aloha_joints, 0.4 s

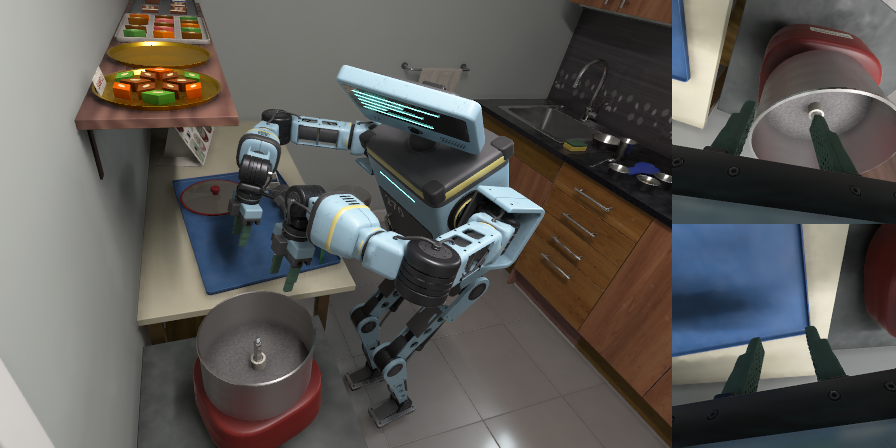R joints 118 35 -90 100 -100 86 -116, 557 -150 156, 22 0 -98, -2 100 0, 46. L joints 129 26 -96 103 86 -86 83, 526 88 197, 26 4 -96, -10 100 1, 60. Torso joints 409. Base. Camera 797 748 870, -43 -70 -58, -88 46 10
[2.260, 0.446, -1.678, 1.792, 1.500, -1.496, 1.445, 0.54, 2.068, 0.611, -1.564, 1.738, -1.737, 1.493, -2.025, 0.42, 0.409, 0.000, 0.000, 0.000]

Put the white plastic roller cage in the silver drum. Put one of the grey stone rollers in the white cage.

[2.261, 0.443, -1.678, 1.794, 1.501, -1.497, 1.448, 0.54, 2.069, 0.616, -1.564, 1.743, -1.737, 1.495, -2.026, 0.42, 0.409, -0.011, -0.041, -0.098]
